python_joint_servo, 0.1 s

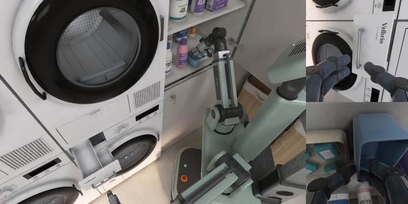R joints 68 133 23 19 -105 -106, 279 -544 191, 45 -29 -85, 66 74 10, 0, tips 0 -9 145, 12 8 146, -12 8 146. L joints 45 99 89 62 -93 97, 560 374 60, 63 -62 -46, 33 -33 89, 22, tips 0 20 146, 12 -19 146, -12 -19 147. Torso joints 342. Camera 334 535 959, 13 -62 -77, -98 -20 -1
right.servo_j([1.192, 2.314, 0.023, 0.324, -1.826, -1.843])
right.gripper.move(0.000)
right.move_thumb(0.000, -0.009, 0.145)
right.move_index(0.012, 0.008, 0.146)
right.move_middle(-0.012, 0.008, 0.146)
left.servo_j([0.784, 1.719, 0.089, 1.091, -1.630, 1.700])
left.gripper.move(0.022)
left.move_thumb(0.000, 0.020, 0.146)
left.move_index(0.012, -0.019, 0.146)
left.move_middle(-0.012, -0.019, 0.147)
torso.move(0.342)

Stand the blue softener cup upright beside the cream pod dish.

right.gripper.move(0.008)
right.move_thumb(0.000, -0.014, 0.145)
right.move_index(0.012, 0.013, 0.146)
right.move_middle(-0.012, 0.013, 0.146)
left.servo_j([0.784, 1.719, 0.089, 1.091, -1.630, 1.699])
left.move_thumb(0.000, 0.021, 0.145)
left.move_index(0.012, -0.020, 0.146)
left.move_middle(-0.012, -0.020, 0.146)
